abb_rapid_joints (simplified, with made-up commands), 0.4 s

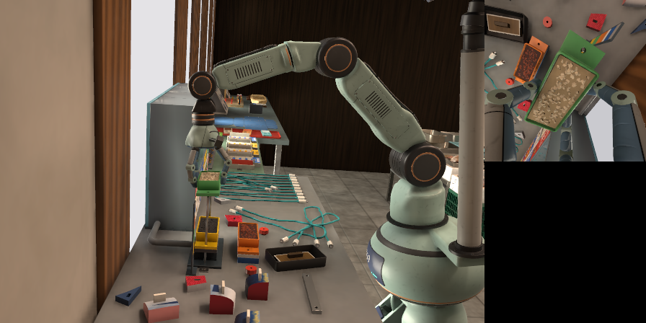R joints -4 30 72 3 72 3, 550 54 213, -7 6 -100, 100 1 -7, 67, tips 0 -48 147, 32 21 146, -32 21 146. Torso joints 245. Base. Camera 468 1254 577, -1 -97 -25, -100 0 7
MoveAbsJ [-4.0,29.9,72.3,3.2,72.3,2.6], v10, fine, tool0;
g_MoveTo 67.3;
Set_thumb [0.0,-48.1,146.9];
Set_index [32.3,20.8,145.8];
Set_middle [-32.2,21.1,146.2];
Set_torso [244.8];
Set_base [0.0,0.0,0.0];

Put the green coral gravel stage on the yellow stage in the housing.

MoveAbsJ [-5.1,30.1,80.5,0.6,60.9,4.2], v150, fine, tool0;
g_MoveTo 52.4;
Set_thumb [0.0,-34.7,144.6];
Set_index [30.2,12.9,144.8];
Set_middle [-29.1,11.2,144.2];
Set_base [-0.1,-0.2,0.0];
